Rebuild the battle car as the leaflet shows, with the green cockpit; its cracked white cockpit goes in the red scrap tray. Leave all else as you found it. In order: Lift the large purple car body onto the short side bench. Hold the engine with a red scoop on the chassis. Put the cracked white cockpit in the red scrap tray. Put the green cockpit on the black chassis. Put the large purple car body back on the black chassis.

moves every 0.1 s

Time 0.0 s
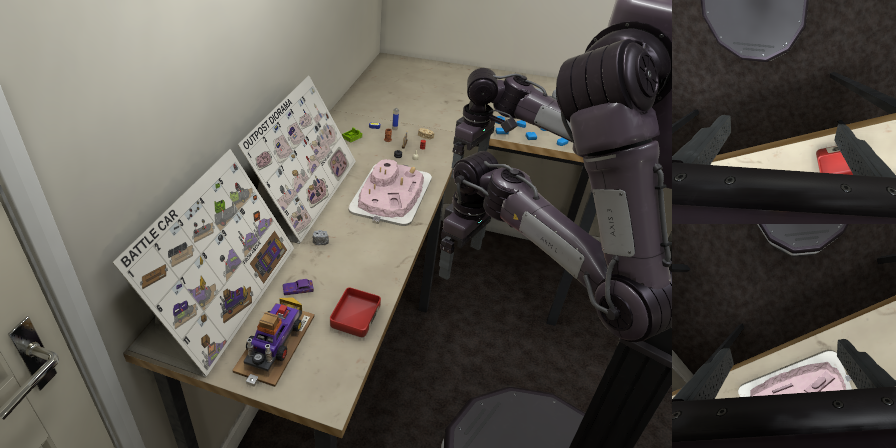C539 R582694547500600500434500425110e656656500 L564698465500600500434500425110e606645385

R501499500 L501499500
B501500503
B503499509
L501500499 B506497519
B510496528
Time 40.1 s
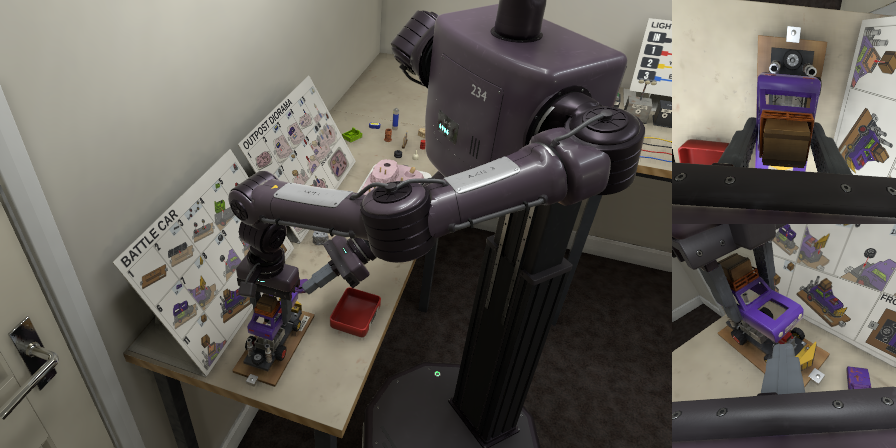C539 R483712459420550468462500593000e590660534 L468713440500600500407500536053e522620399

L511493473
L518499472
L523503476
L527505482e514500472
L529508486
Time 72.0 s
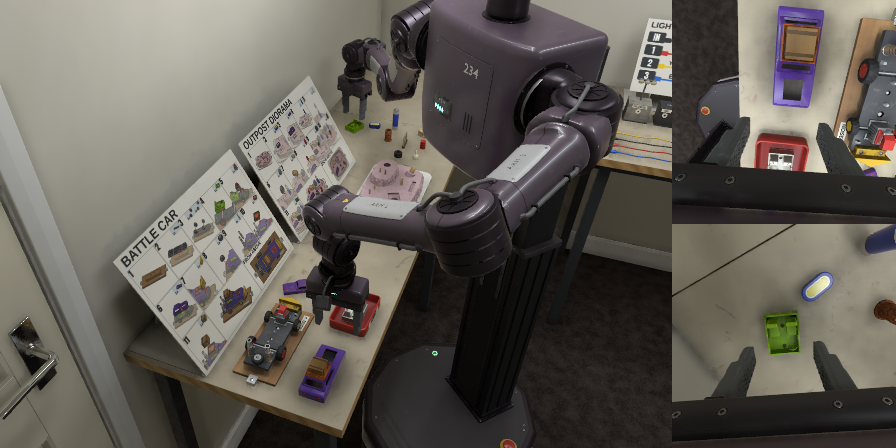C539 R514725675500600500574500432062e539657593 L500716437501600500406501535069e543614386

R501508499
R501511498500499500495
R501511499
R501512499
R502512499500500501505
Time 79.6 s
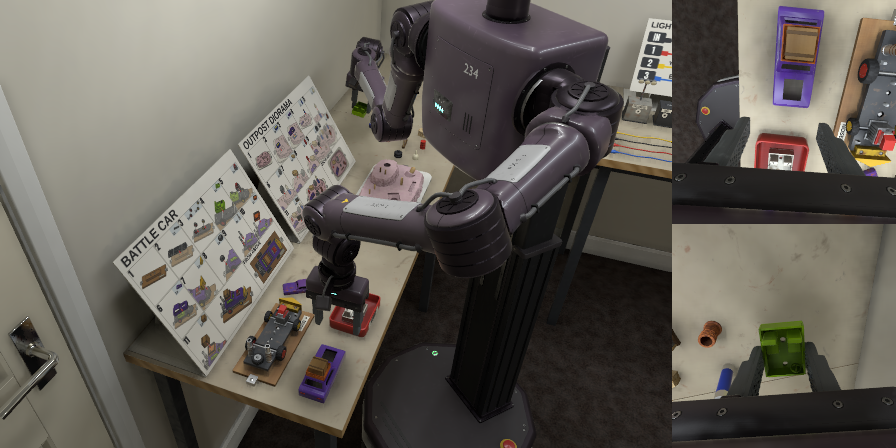C539 R520713665492598519409485539041e535673568 L500716436501600500406501535069e543614386

hold
hold
R501499500500500500500
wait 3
R502500500
hold
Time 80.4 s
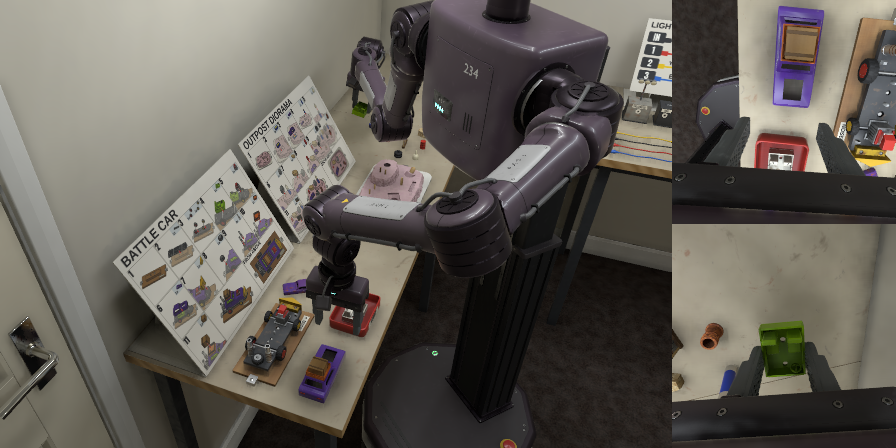C539 R520713665492598519410485541041e535673568 L500716436501600500406501535069e543614386

hold
hold
B502504500
B508514500
B516528501
B521537502
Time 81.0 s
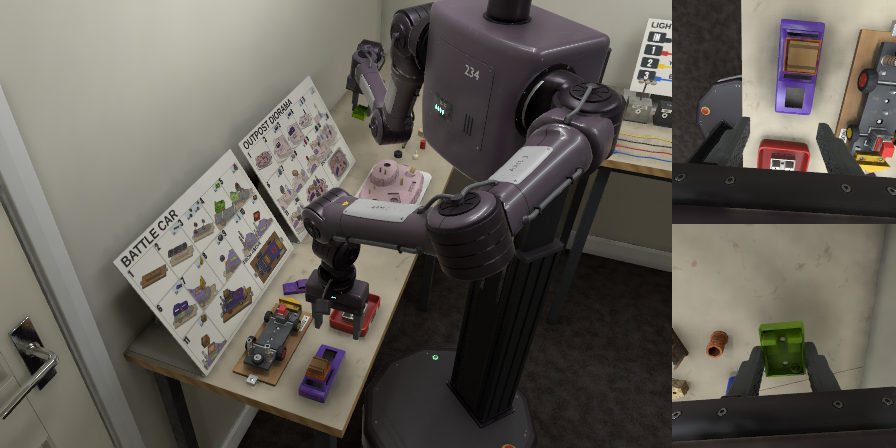C539 R520714662492598518410485541041e535673561 L500716433501600500406501535069e542614378

B521537502
B516529501
B508515500
hold
hold
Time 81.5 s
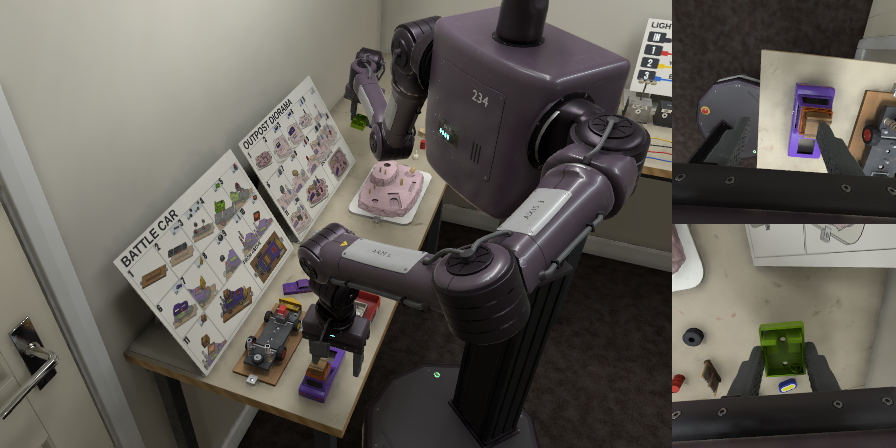C539 R518712643492598520410484540041e534673547 L500717414501600501406500535069e542614364

hold
hold
hold
hold
hold
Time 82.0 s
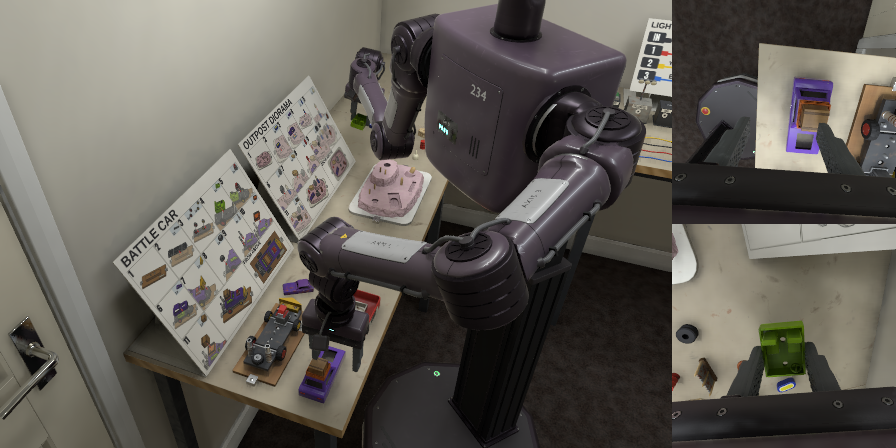C539 R518713644492598519410485540041e534673547 L500716415501600500406501535069e542614365

hold
hold
R504498495499502500500
R508495488498505500500
R510493480496508500500
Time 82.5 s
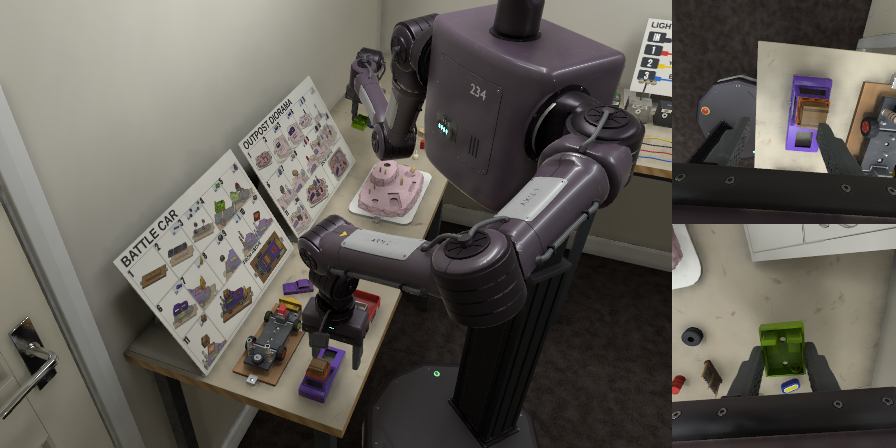C539 R520713642493598518411485544041e536674546 L500716416501600500406501535069e542614365

R510492475495511500500
R508493470494513499500
R506495465492513499500
R500496461492510499500
R493496457493507499500
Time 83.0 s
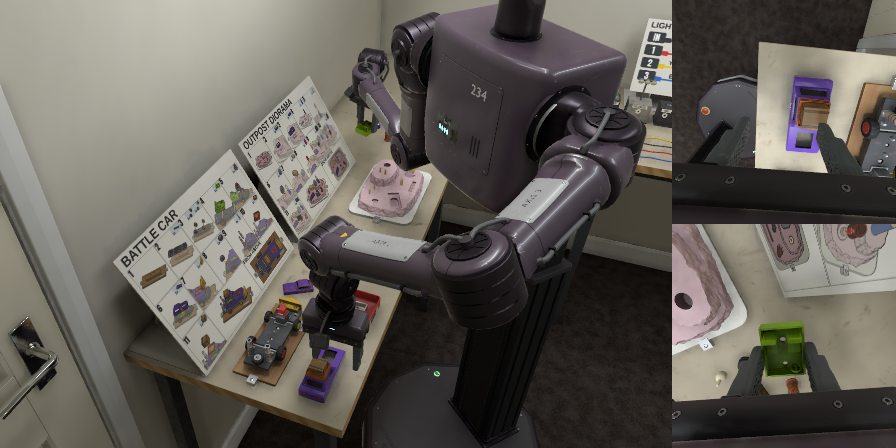C539 R522710625497600508423493563041e548676540 L500716415501600500406501535069e542614365

R486497453494504498500
R481499451494502498500
R481499451496499499500
R482498452498496500500
R482497453499495500500
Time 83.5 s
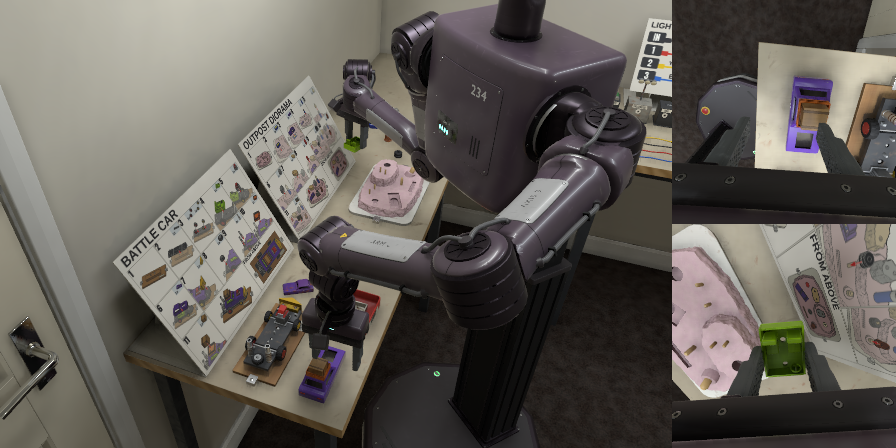C539 R513709599500600501424500564041e559676530 L500716415501600500406501535069e542614365

R482497453500495500500
R482499453500496501500
R482499455499496501500
R482499456499495500500
R482499456499495500500
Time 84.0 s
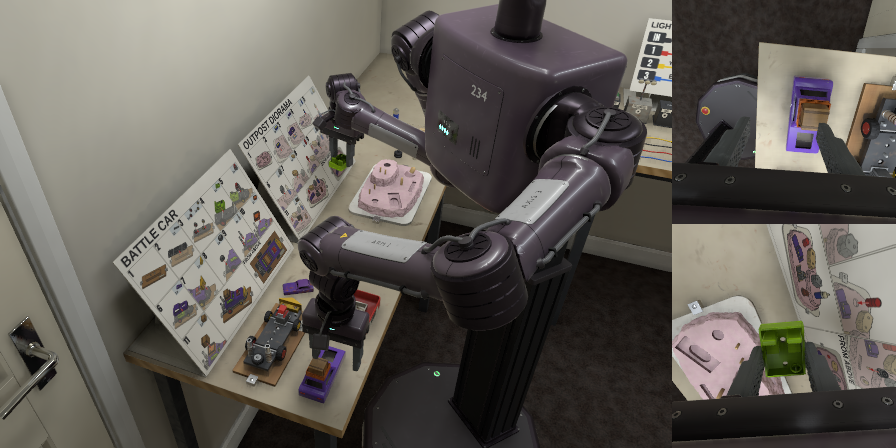C539 R502708574500600501418500558041e569674523 L500716415501600500406501535069e542614365

R482498455500496501500
R483496454500497501500
R484496454499497500500
R483496454499497500500
R483497455500496501500
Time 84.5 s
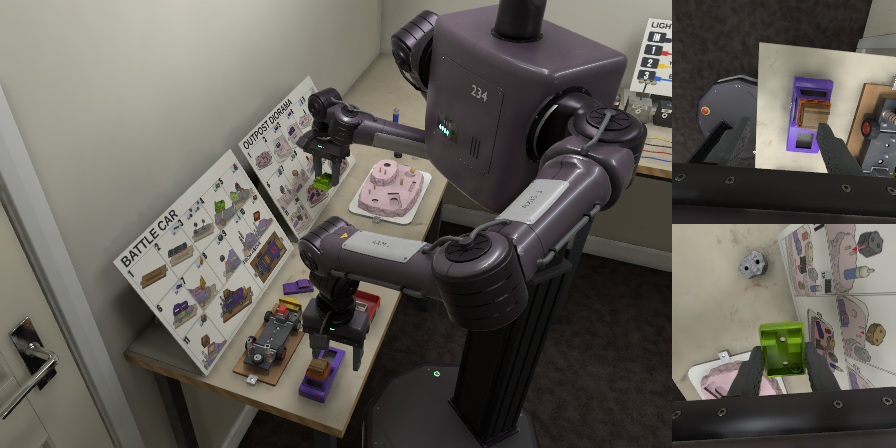C539 R492707549500600500415500553041e575671528 L500716415501600500406500535069e542614365

R483499455500496501500
R484500454499496500500
R487502453499495500500
R489503452499495501500
R491504452500495501500
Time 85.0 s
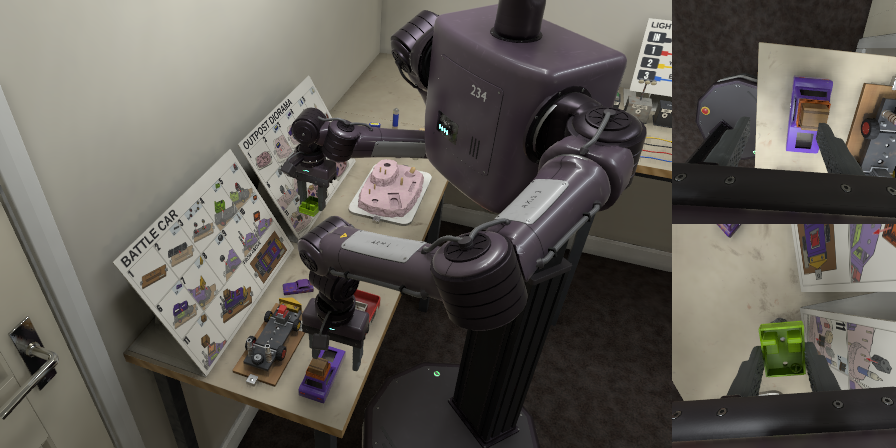C539 R485708523500600500411500545041e570671538 L500716415501600500406501535069e542614365

R493505452500496500500
R494505452499497500500
R495504452499497500500
R497504451500497500500
R499504451500498501500
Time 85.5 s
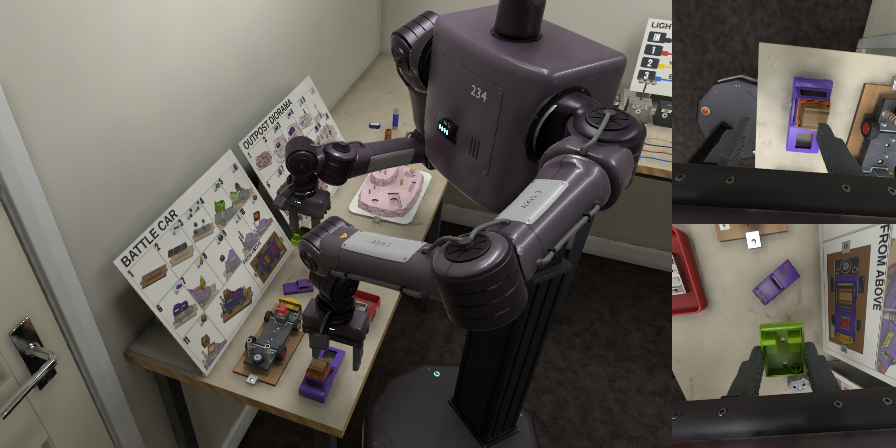C539 R482710499500600500408500540041e556674541 L500716415501600500406501535069e542614365

R499503451499498501500
R496503452499498500500
R491505452500498500500
R488505453
R486504455
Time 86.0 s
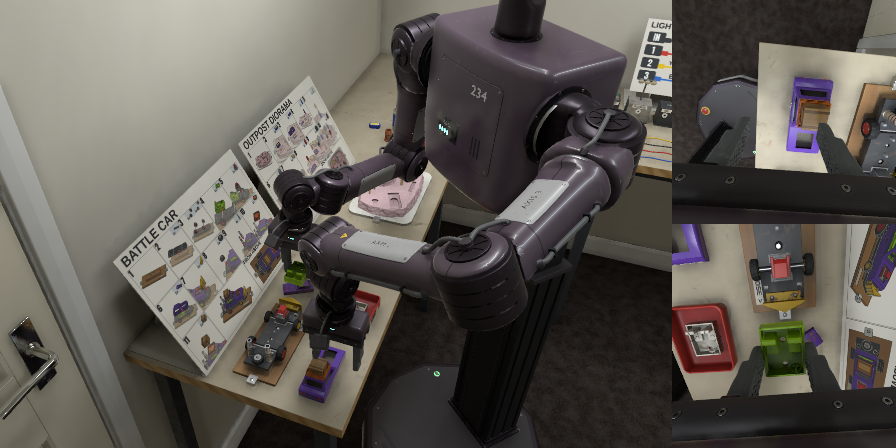C539 R479713470500600501407500537041e539678531 L500716415501600500406500535069e542614365

R486504459
R487504465
R489503474
R492502483
R495501492
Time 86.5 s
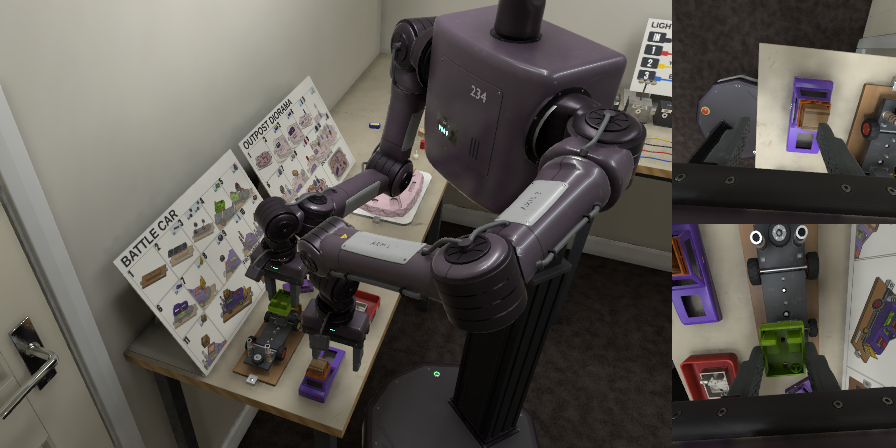C539 R472715452500600501407500537041e530678518 L500716415501600500406500535069e542614365

R499499498
hold
hold
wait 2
R500500501
hold
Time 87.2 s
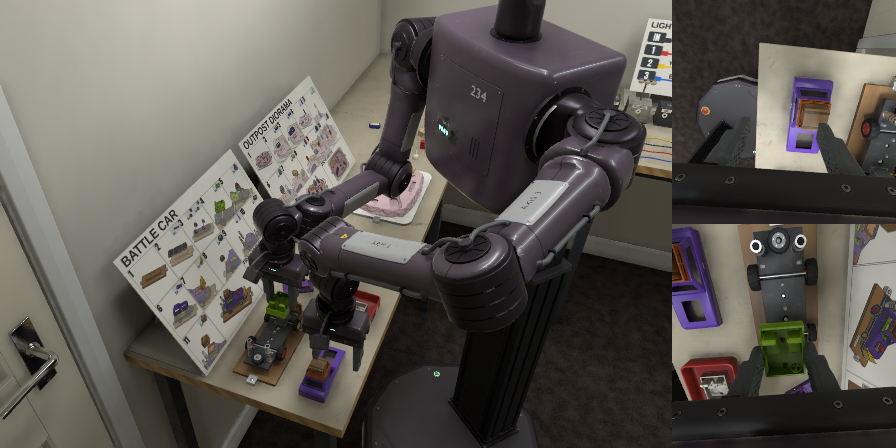C539 R471715452500600500407500537041e530678517 L500716415501600500406500535069e542614365

R500500501
hold
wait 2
R500499498
R498499494
R496500491500499500500
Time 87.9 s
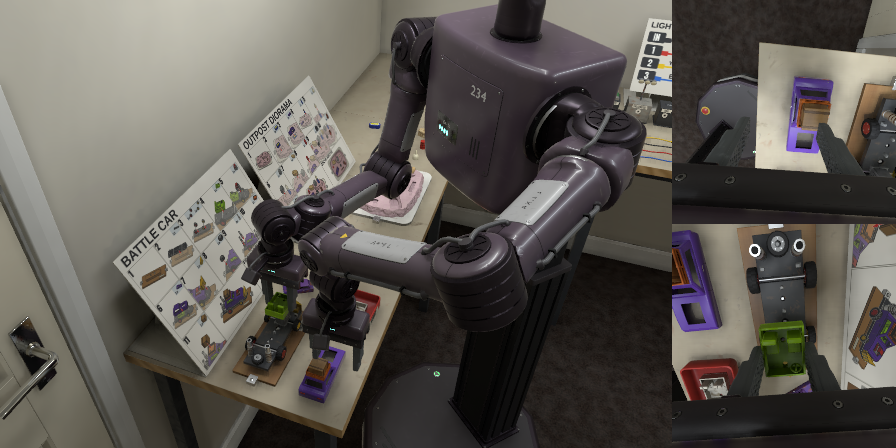C539 R471716450500600500407500537041e529678516 L500716415501600500406500535069e542614365

R495500488
R494500487
R493500486
R493503486499499500500
R495506487
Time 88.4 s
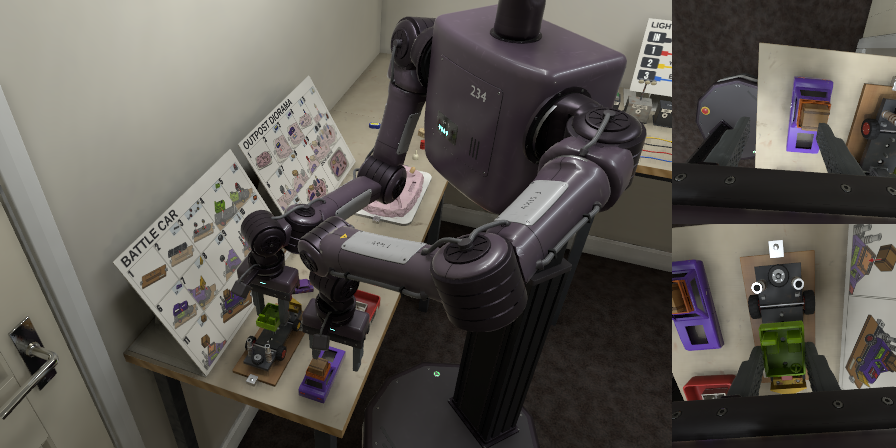C539 R467717443500600500406500535041e526676509 L500716415501600500406500535069e542614365

R497509491
R498512495
R500513499
R501512500
R501510500
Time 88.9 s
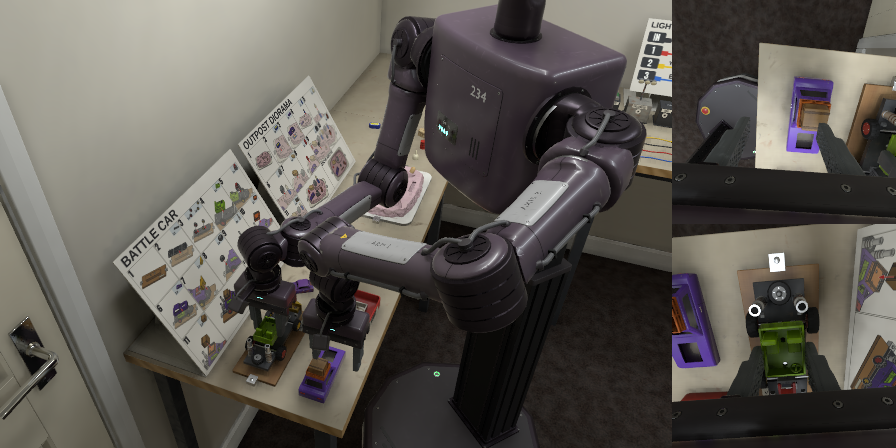C539 R466723440500600500406500535041e526676505 L500716415501600500406500535069e542614365

R501508501
hold
hold
hold
R501501501
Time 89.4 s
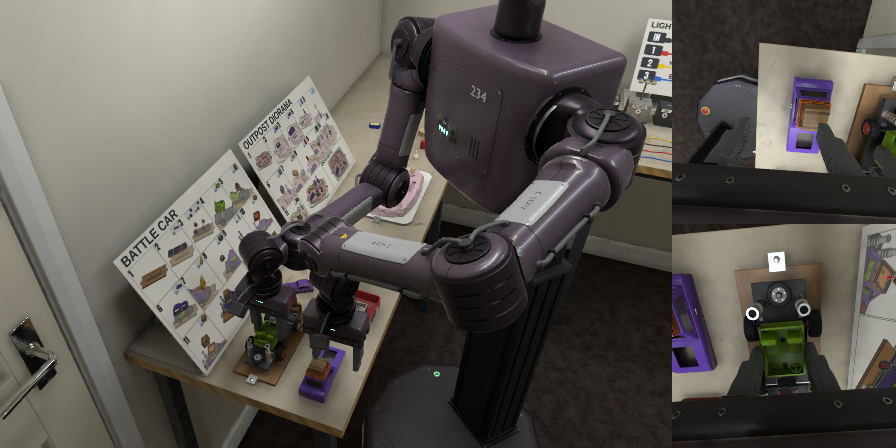C539 R466725440500600500406500535041e527676505 L500716415501600500406500535069e542614365

R501502501
R501502501
R500502501
R501502501
R501502501
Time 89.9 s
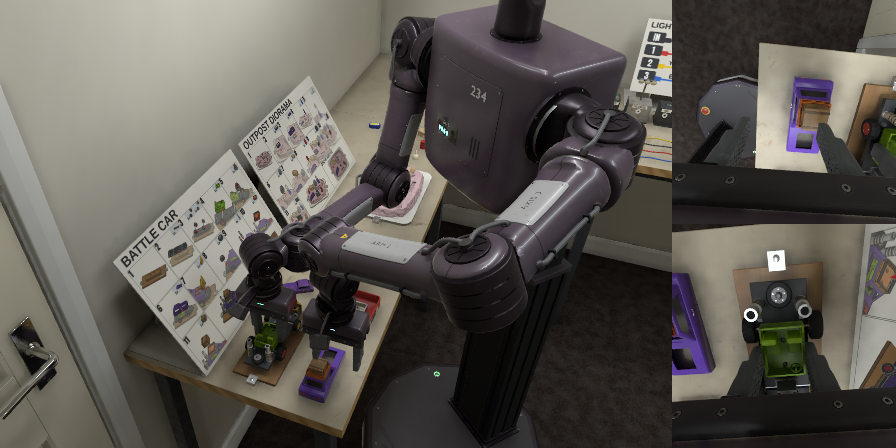C539 R466727440500600500406500535041e527676505 L500716415501600500406500535069e542614365

R501502500
R501502500
R500501501
R500501501
hold
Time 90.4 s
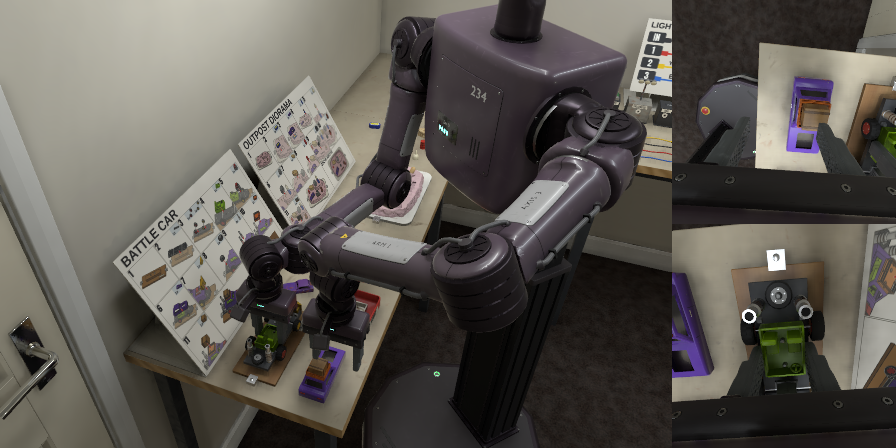C539 R466728440500600500406500535041e528676505 L500716415501600500406500535069e542614365

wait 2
R501501501
R501502501
R501503501
R501504501
R501505501
R501506501
